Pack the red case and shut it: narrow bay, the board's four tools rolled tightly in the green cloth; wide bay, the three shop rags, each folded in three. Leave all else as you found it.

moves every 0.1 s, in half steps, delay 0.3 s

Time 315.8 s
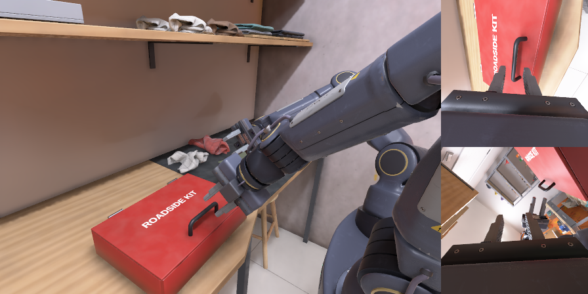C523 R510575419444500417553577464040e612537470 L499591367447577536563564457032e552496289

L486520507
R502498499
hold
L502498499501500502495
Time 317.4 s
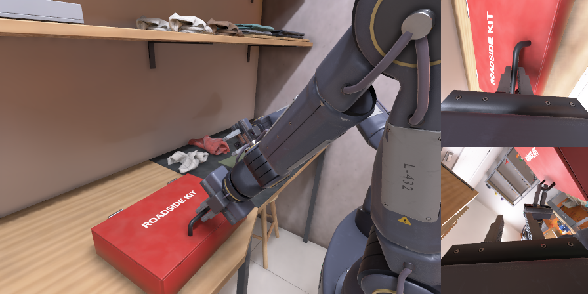C523 R510574419444500417553577464040e612537470 L493599371447576536563565457012e541498299

hold
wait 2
L499492498496500498500
L499486498494500495500
L496478498493500493500
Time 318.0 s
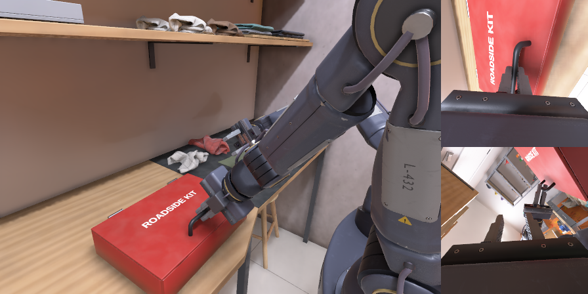C523 R510574419444500417553577464040e613537470 L493599371447576536563564457010e541498299

L494474499493500490500
L491466501491500487500
L491460504489500483500
L487456506486500480500
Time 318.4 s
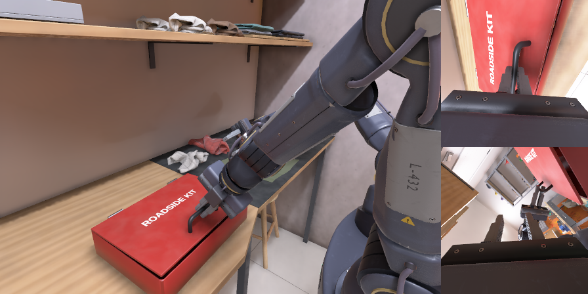C523 R510574419444500417553577464040e613537470 L493597371451580533567559455010e542497298

L484454508484500477500
L482452510484500477500
L481454511485500479500
L477456513485500479500
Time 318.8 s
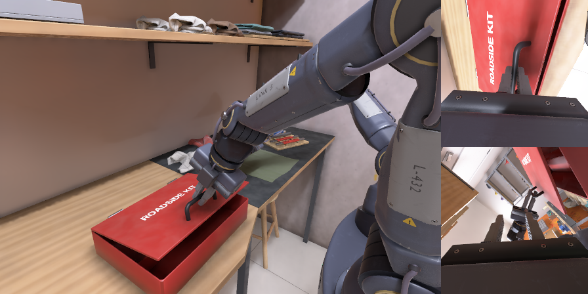C523 R510574419444500417553577464040e612537470 L491589372463589525574545450010e543497296

L476456514485500479500
L477462516486500480500
L479466515488500482500
L480470514489500483500
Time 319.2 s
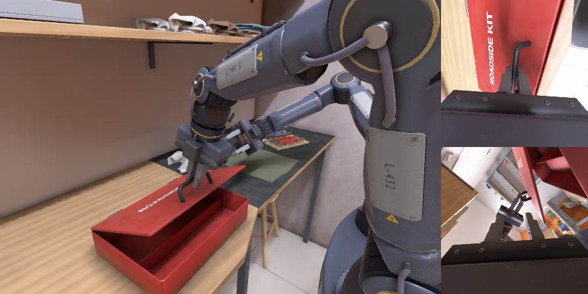C523 R510574419444500417553577464040e612537470 L487579375480597514580525446010e537499300

L479474512490500485500
L481478511492500488500
L484482508493500490500
L489488505
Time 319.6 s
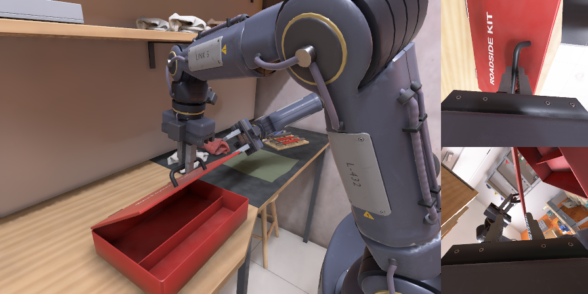C523 R510575419444500417553577464040e612537470 L483572378494600504583507444010e529502308

hold
hold
R488498479498500501497
R473498460498500501494
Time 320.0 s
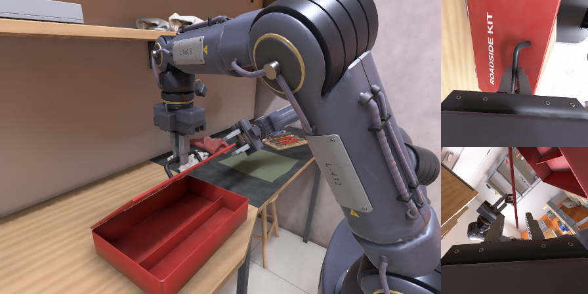C523 R510574419444500417553577464040e613537470 L481569380501600500583499444010e524505314

R465496449500500500500
R470496455502500499492
R480496467
R488498479501502502492
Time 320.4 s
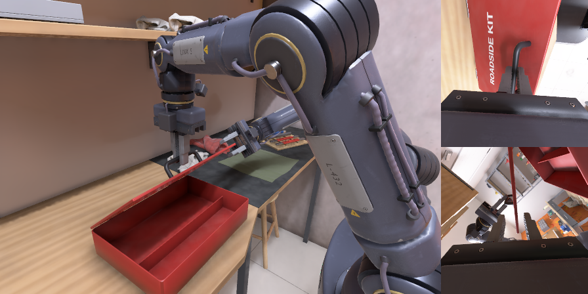C523 R507574414444499417553576463034e610538470 L481569380500600500583500444010e524505314

R493498486
R494500487500500500500
hold
R499500496
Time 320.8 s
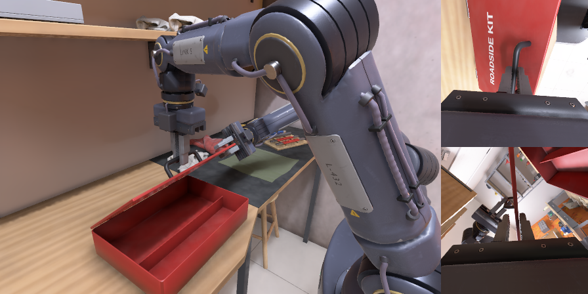C523 R503574408443500418553577464018e605539469 L481569380500600500583500444010e524505314

hold
R502498499
hold
hold
R500498500
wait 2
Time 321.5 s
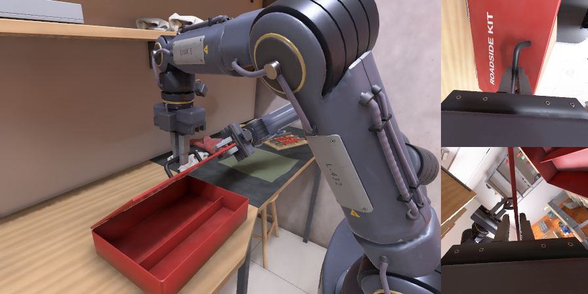C523 R502574407444500417553577464018e604539469 L481569380500600500583500444010e524505314

hold
R502498499 L497500499501500502524
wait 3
L502498499
hold
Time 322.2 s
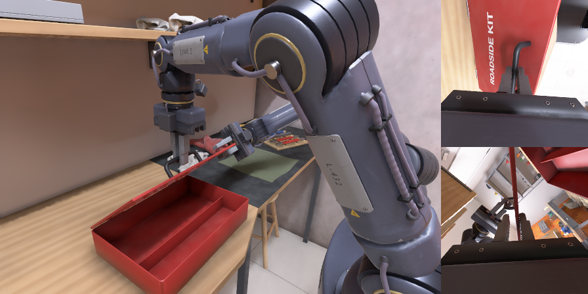C523 R502574407444500417553577464018e604539469 L481569380500600500583500444010e524505314

L504484499
L505458497
L507442493500498500500
L509442489500496500500
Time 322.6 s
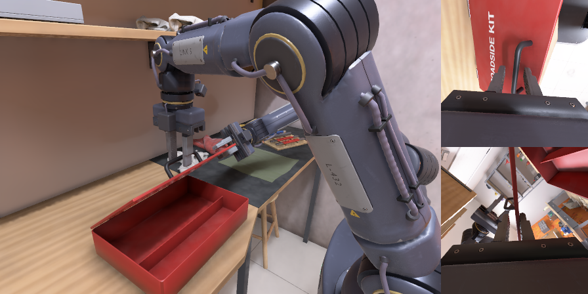C523 R502574407444500417553577464018e604539469 L480569380500600500583500444034e524505314

L512456482500488500505
L515470473500480500500
L516486463500472500509
L517494457500466500500
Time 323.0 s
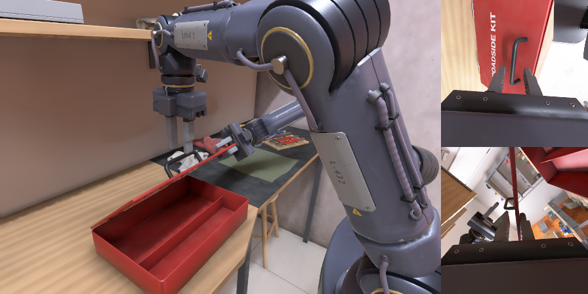C523 R502574407444500417553577464018e604539469 L481560378500600500584500445034e526503313

L519498453500464500504
L522500454499464498500
L521500452499464498505
L519500453500464500500
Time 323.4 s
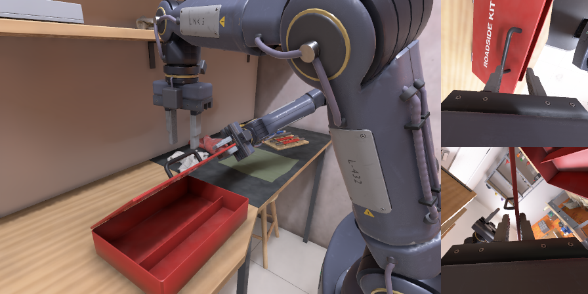C523 R502574407444500417553577464018e604539469 L484556372499600500592501462043e531501308

L519498453500464500504
L520498455500464500500
L520500455500464500504
L520500455500466500500
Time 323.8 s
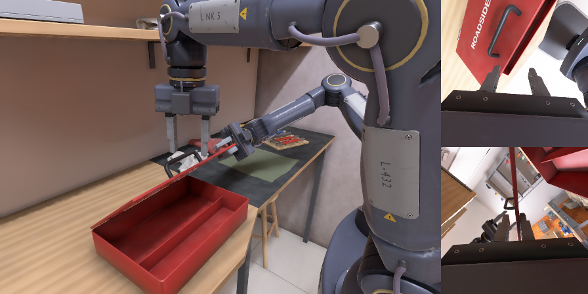C523 R502574407444500417553577464018e604539469 L488556362500600500599500487052e538498301

L516498463500472500500
hold
hold
L502500499
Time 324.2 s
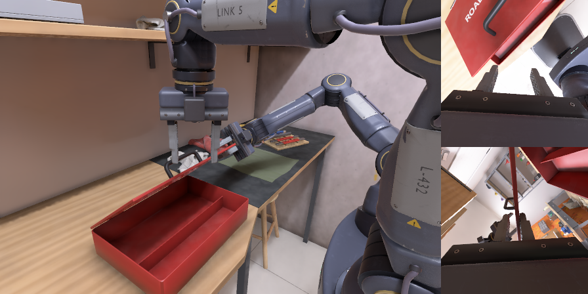C523 R502574407444500417553577464018e604539469 L492556353499600500599501513060e545497295

hold
hold
R497492502497500495500
R490484507493500490500
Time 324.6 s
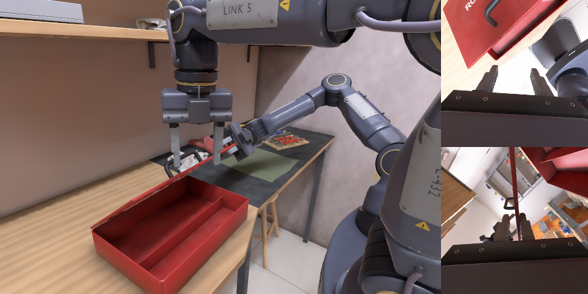C523 R502574407444500417553577464018e604539469 L493556351499600500598500519060e547497293

R482474512489500483500
R475468517485500479500
R469466521483500475500
R465466524482500474500
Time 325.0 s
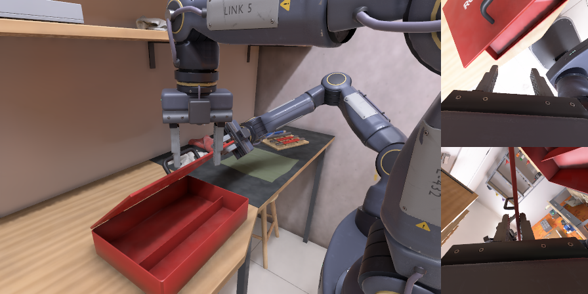C523 R500572408444500417557573461018e603538468 L493556351499600500598501519060e547497293

R464468525481500472500
R462470526481502472500
R460474527481502472500
R460476527482500474500
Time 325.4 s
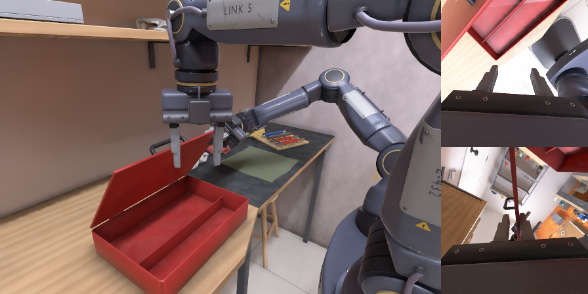C523 R494566412444500417567558454018e599535465 L493556351499600500598501518060e547497293

R459480528482500474500
R457484529481500472500
R457488529481502472500
R455490530482502474500
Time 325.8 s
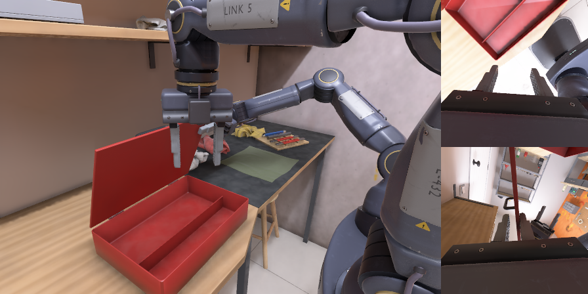C523 R485560419444500417578534447018e593535462 L493556351499600500598501518060e547497293

R460494527481500476500
R462496526481500476500
R465498524484502477500
R469500521486502480500
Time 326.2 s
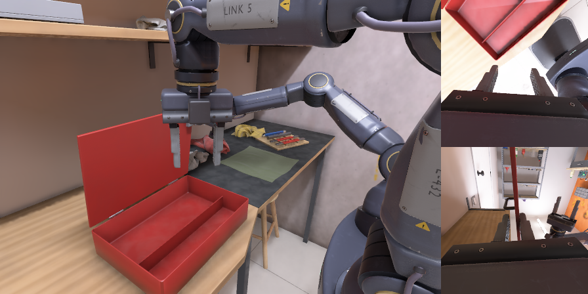C523 R475558425444500417582511444018e584538459 L493556351499600500598501518060e547497293

R472502519488500482500 L502498499
R477502516490500485500
R487500509494500492500
hold
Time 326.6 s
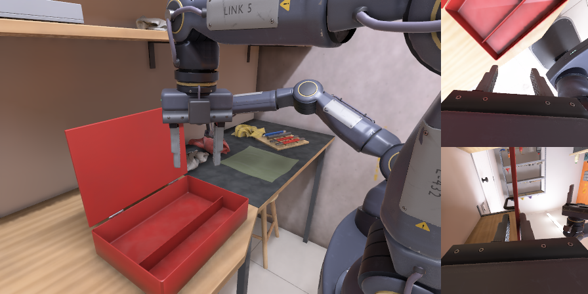C523 R468558430444500417582491444018e576544456 L493556351499600500598501518060e547497293

hold
hold
R515498519500500500503
R530500537500500500507
R537500547
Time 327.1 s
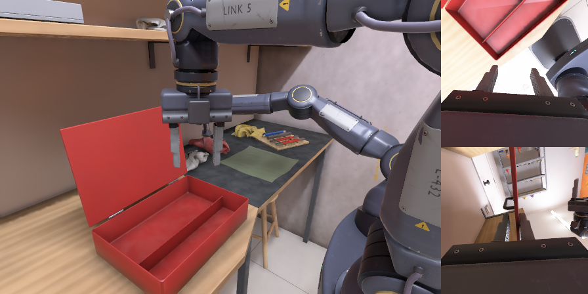C523 R465558432444500417582484445018e571548454 L493556351499600500598501518060e547497293

R539498543502498503500
R539500536505494507500
R540502526510488510500
R540506516513482515500
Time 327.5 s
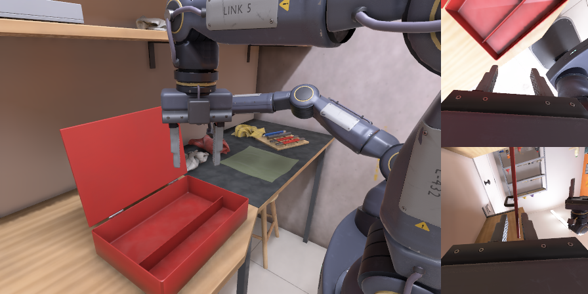C523 R470559438444500417582484444025e575547457 L493556351499600500598500518060e547497293

R541506511517478518500
R542510508518476519500
R542508505519476521500
R541510503520474523500
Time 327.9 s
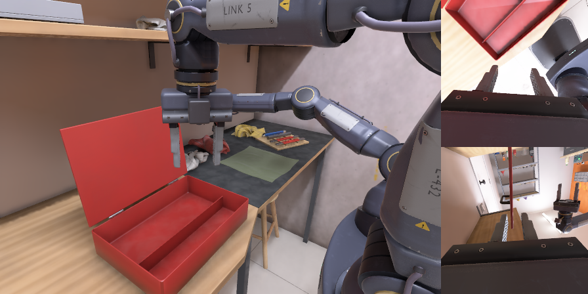C523 R477559444450501413586494450025e576550459 L493556351499600500598501518060e547497293

R542508505520474523500
R539510505516476520500
R527506501511484512500
R512502497
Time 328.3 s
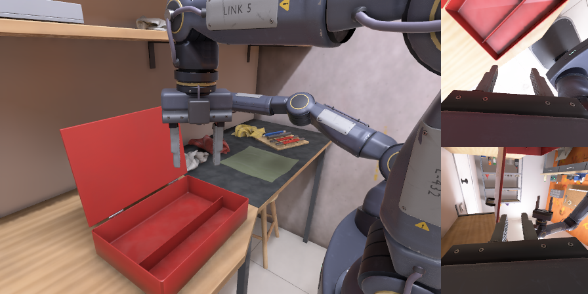C523 R485561446463507407593510464025e572556457 L493556351499600500598501518060e547497293

hold
hold
hold
hold
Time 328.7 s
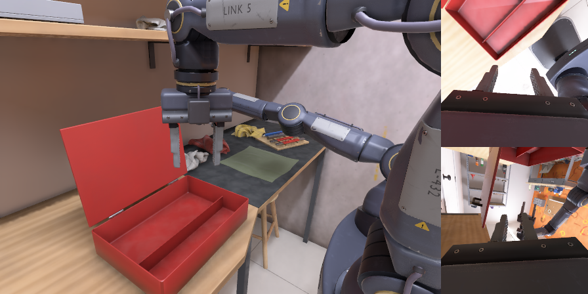C523 R491563447475513404595524478025e565563453 L492556351499600500598501518060e547497293

B501497500
B503490500
B507478500
B511466501
B514457501
